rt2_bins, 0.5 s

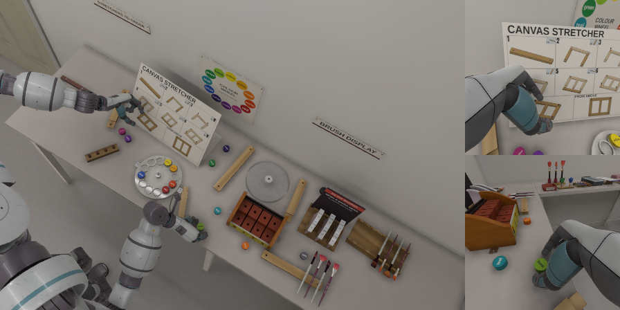R 564 -235 20, 54 -5 -84, -10 -100 0, 30, tips 22 23 153, 22 93 155, 9 54 93. L 650 329 132, 21 -53 -82, -93 -37 0, 31, tips 21 -23 154, 22 -93 155, 9 -54 93. Base. Camera 271 -526 1682, 35 25 -90, 74 -66 10

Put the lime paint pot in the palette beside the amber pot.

0 128 130 131 128 128 128 213 128 133 128 130 120 129 128 128 128 128 128 128 128 128 128 190 128 128 128 128 128 128 128 128 128 128 128 128
